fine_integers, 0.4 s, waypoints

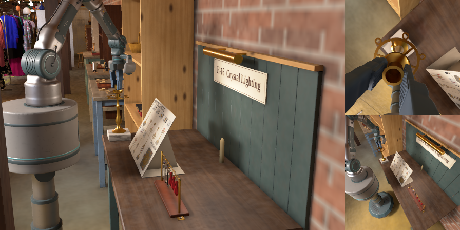R 487 291 296, 0 -1 -100, 32 -95 1, 29. Base. Camera -264 -1781 681, 45 86 -24, 89 -46 0
48665,29098,29603,30930,5143,-71,2860,0,0,0

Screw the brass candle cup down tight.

47909,29075,29659,31069,-4258,-11,2559,12,36,1
